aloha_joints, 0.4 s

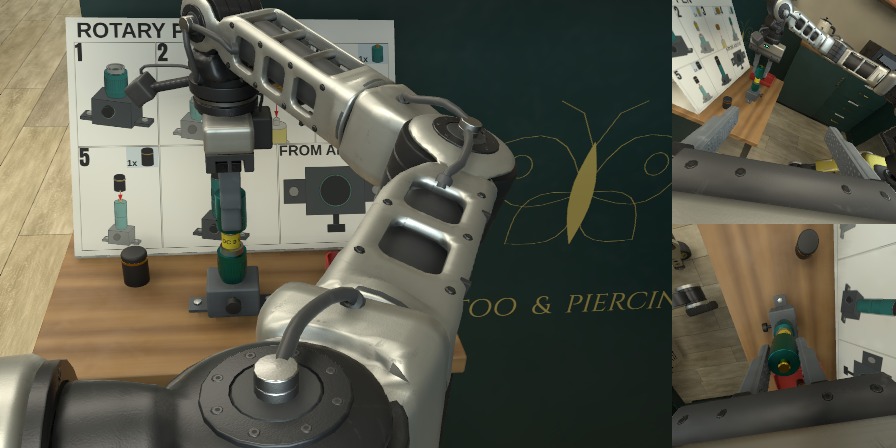R joints 84 36 -73 70 -99 101 -55, 551 -250 132, 0 0 -100, 100 -6 0, 32. L joints 56 39 -29 91 -62 82 -36, 471 105 276, -4 -94 -34, -98 -3 19, 110. Torso joints 315. Camera -119 -195 533, 82 -21 -53, -22 -97 5
[0.985, 0.677, -0.505, 1.593, -1.082, 1.428, -0.636, 1.00, 1.473, 0.633, -1.278, 1.218, -1.731, 1.766, -0.957, 0.29, 0.315]

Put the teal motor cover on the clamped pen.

[0.985, 0.677, -0.505, 1.593, -1.081, 1.428, -0.636, 1.00, 1.423, 0.638, -1.292, 1.227, -1.750, 1.710, -0.954, 0.20, 0.315]
